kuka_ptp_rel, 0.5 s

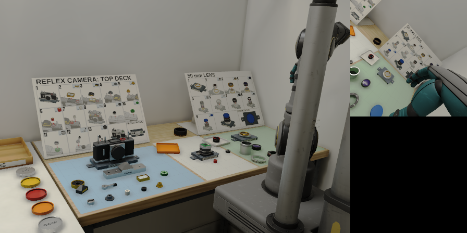R joints 48 0 -20 90 35 76 -71, 294 -309 302, 0 0 -100, 100 -3 0, 64, tips 13 1 105, 18 77 106, 3 78 105. Torso joints 473. Base. Camera -488 790 499, 80 -54 -28, -55 -84 6

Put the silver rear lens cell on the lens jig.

PTP_REL {A1 6.93, A2 20.86, A3 -2.45, A4 -13.56, A5 9.41, A6 -3.39, A7 -5.28}
GRIP(38.2)
SET_thumb({thumb_x 1.0, thumb_y 16.5, thumb_z -1.7})
SET_index({index_x 0.0, index_y -9.6, index_z -0.8})
SET_middle({middle_x 0.0, middle_y -6.5, middle_z -1.0})
SET_base({forward -0.3, left -0.1, turn_left -0.03})
